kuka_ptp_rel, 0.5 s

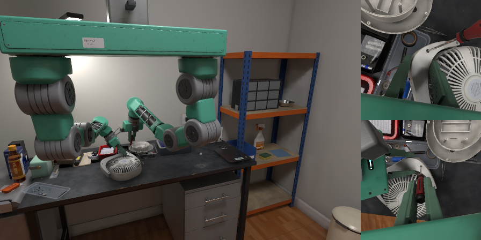R joints -19 -13 63 59 41 -115 -137, 513 -50 160, 24 13 -96, 26 -96 -6, 14. L joints -12 8 58 18 62 -96 130, 542 -14 72, -1 -54 -84, -100 -4 4, 36. Torso joints 302. Base. Camera -687 95 623, 90 -35 -27, -36 -93 0

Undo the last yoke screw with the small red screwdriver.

R: PTP_REL {A1 -0.12, A2 -2.80, A3 6.76, A4 -5.94, A5 -1.70, A6 2.85, A7 61.99}
R: GRIP(0.1)
L: GRIP(32.8)
